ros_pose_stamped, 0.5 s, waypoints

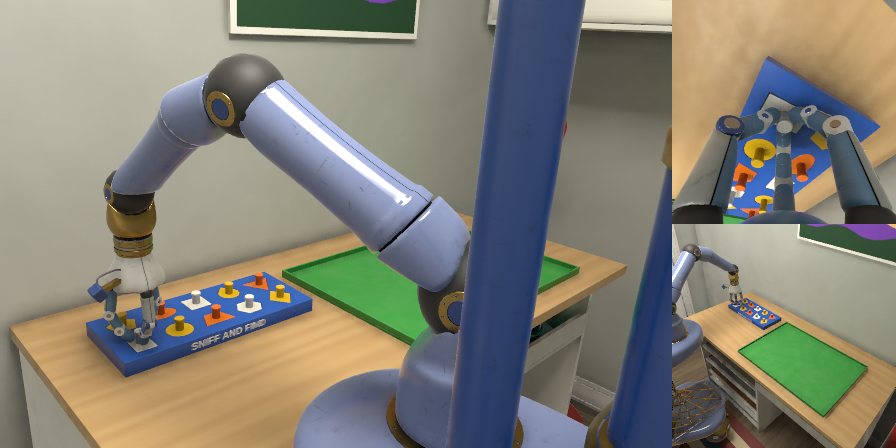R 599 152 45, 1 0 -100, 100 -3 1, 12, tips 0 -13 147, 12 7 147, -13 7 146. Base. Camera -253 523 553, 68 -66 -32, -68 -73 5
pose: {position: {x: 0.5986, y: 0.1523, z: 0.0448}, orientation: {x: 0.716, y: 0.698, z: 0.002, w: 0.005}}
gripper: {position: 0.0125}
thumb: {thumb_x: 0.0000, thumb_y: -0.0133, thumb_z: 0.1470}
index: {index_x: 0.0124, index_y: 0.0071, index_z: 0.1470}
middle: {middle_x: -0.0133, middle_y: 0.0072, middle_z: 0.1464}
base: {forward: 0.0000, left: 0.0000, turn_left: 0.000}

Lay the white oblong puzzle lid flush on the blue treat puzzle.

pose: {position: {x: 0.5982, y: 0.1526, z: 0.0612}, orientation: {x: 0.719, y: 0.695, z: -0.002, w: 0.005}}
gripper: {position: 0.0393}
thumb: {thumb_x: 0.0000, thumb_y: -0.0294, thumb_z: 0.1462}
index: {index_x: 0.0259, index_y: 0.0150, index_z: 0.1461}
middle: {middle_x: -0.0268, middle_y: 0.0150, middle_z: 0.1466}
base: {forward: 0.0000, left: 0.0004, turn_left: 0.000}
